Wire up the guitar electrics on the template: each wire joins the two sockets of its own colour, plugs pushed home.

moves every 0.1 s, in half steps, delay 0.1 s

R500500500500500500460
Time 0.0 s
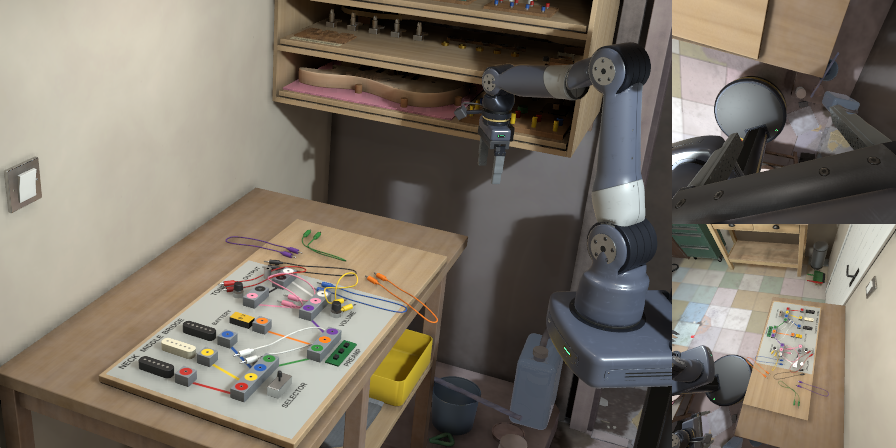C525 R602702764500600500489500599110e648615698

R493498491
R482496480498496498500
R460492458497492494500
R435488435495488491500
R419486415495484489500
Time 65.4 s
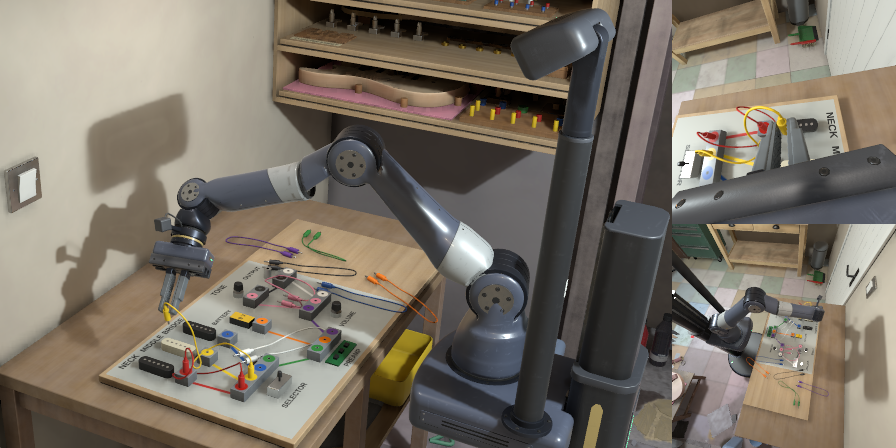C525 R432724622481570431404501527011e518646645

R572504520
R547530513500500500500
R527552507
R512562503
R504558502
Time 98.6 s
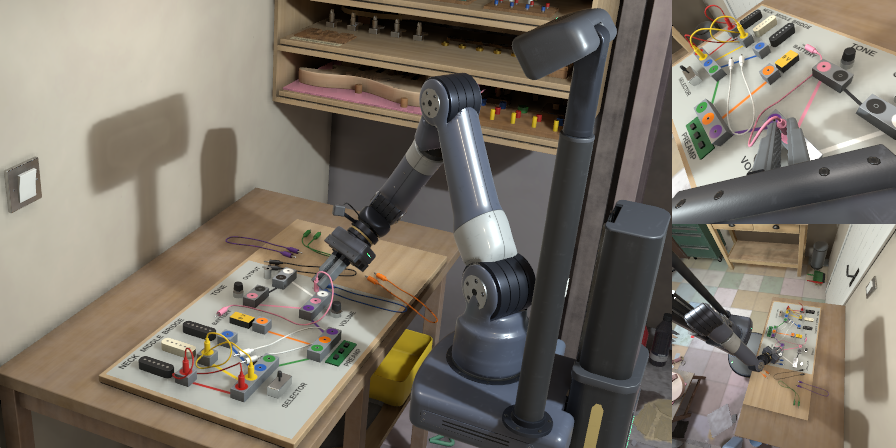C525 R501738681436563457444500583011e560627671

R500502498498500502500
R500506498
R500508498
R502508498
R502508498
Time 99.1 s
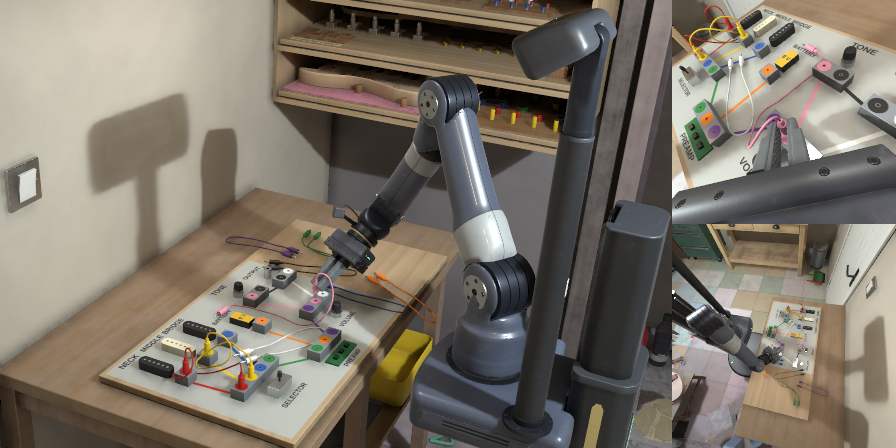C525 R500740681435562456444501583011e560628672

R500508500
R500508500
R502508500
hold
R500504500500500500500
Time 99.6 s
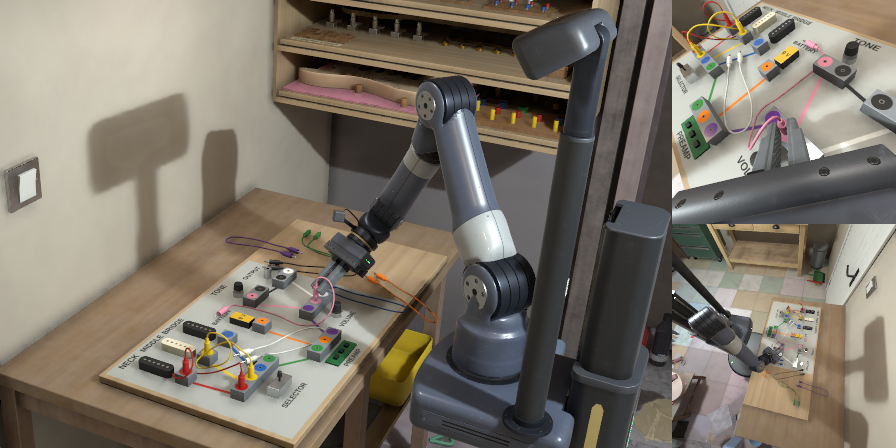C525 R501742681435562456444501583011e559630673

hold
hold
R500508500
R500516500
R500520500
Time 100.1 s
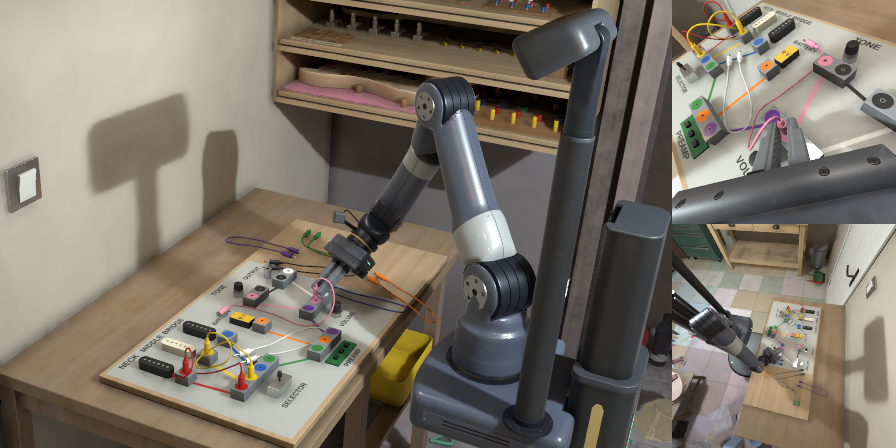C525 R501743681435562455444501583011e559630674

R500522500
R500526500
R500524500
R500522500
R500518500
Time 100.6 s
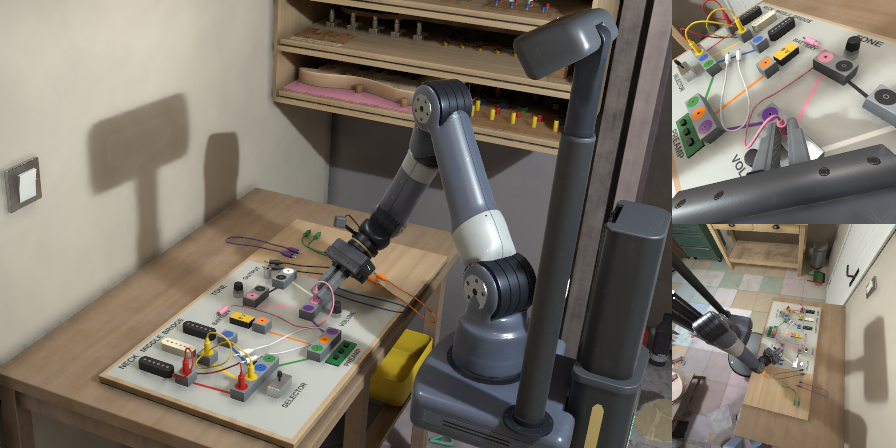C525 R501745681434560455444501583011e557632677

R500512500
R500508500
R500504500
R500500500
hold
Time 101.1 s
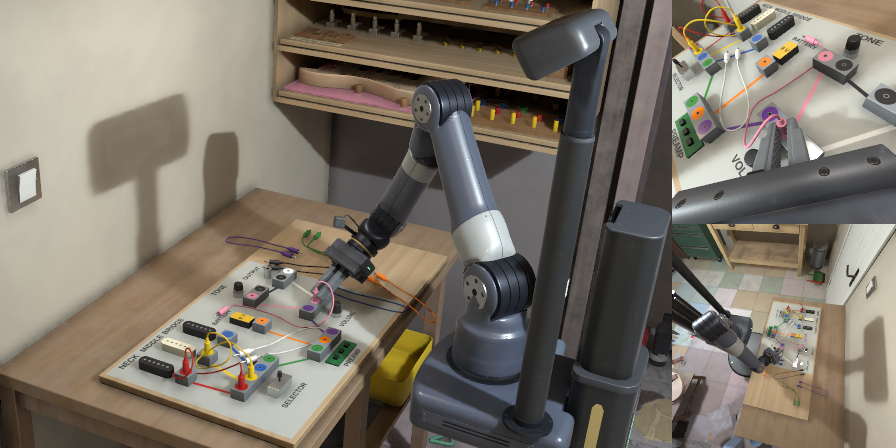C525 R501745681435561455444501583011e558632676

hold
R500500500500500500510
R500500500500500500506
hold
hold
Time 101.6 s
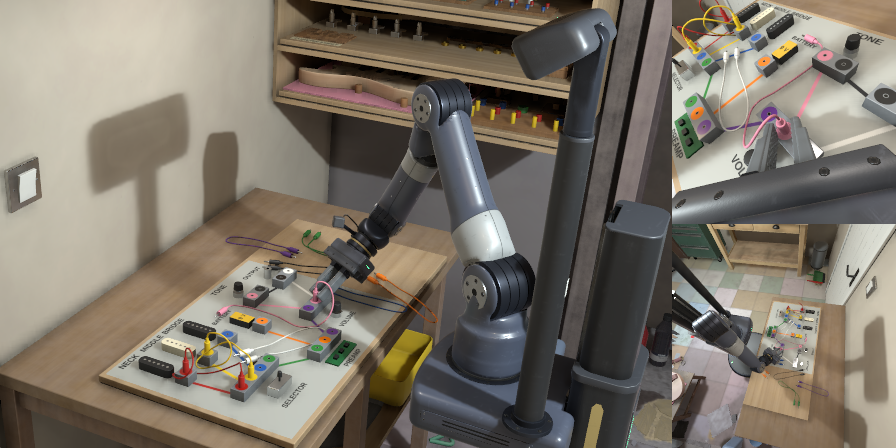C525 R500745681435562455444501583016e557632676

R506494503
R513486507
R521470512
R525452515
R517446512498502498503
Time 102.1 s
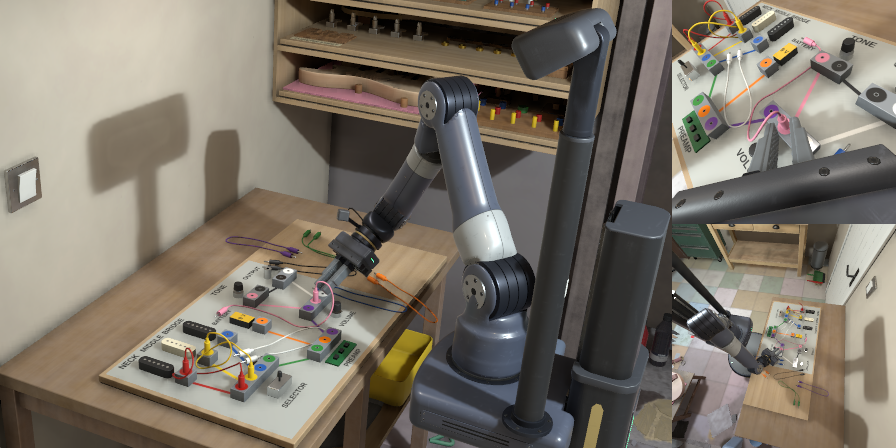C525 R504740683435562455444501583017e560630674

R501452506491506493500
R484468500482512484500
R472486497472518477500
R466498496465524470500
R464500498461528468500
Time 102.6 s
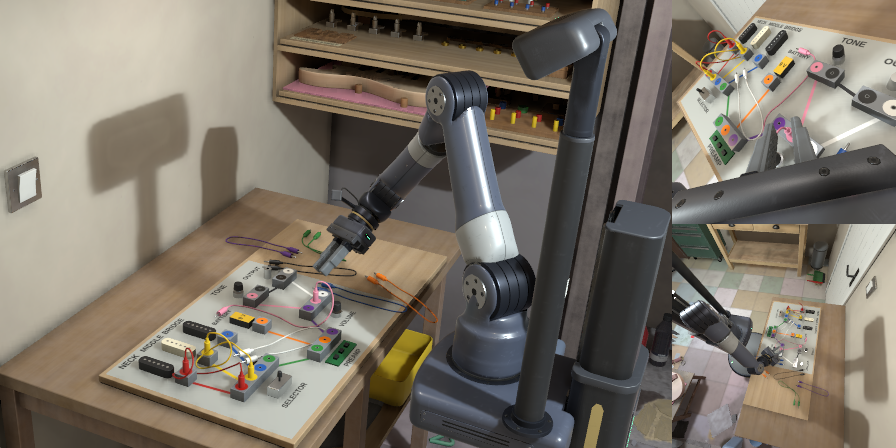C525 R501731684439563452455522587020e563625668

R464500498461530466500
R462500498462530462500
R462498498464530462500
R462500498466532460500
R462500498466534460500
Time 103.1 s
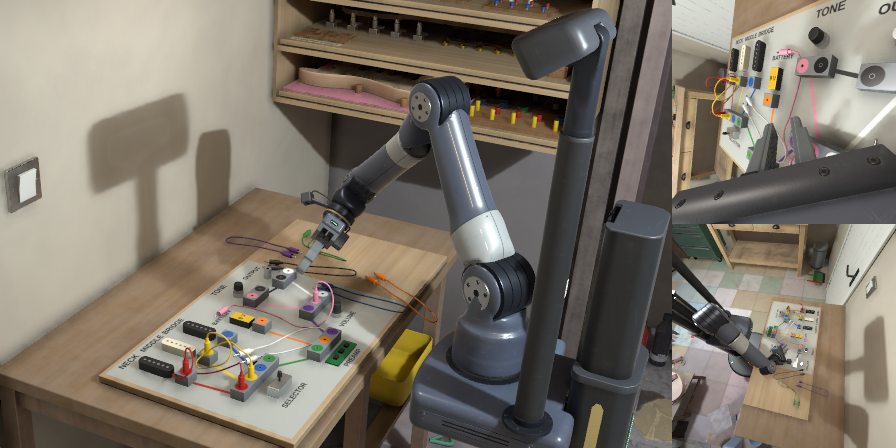C525 R490732683447565445495562578020e556629670

R462500496468534460500
R462498498468534458500
R462498498470536459500
R462500498472536459500
R464500496472536459500
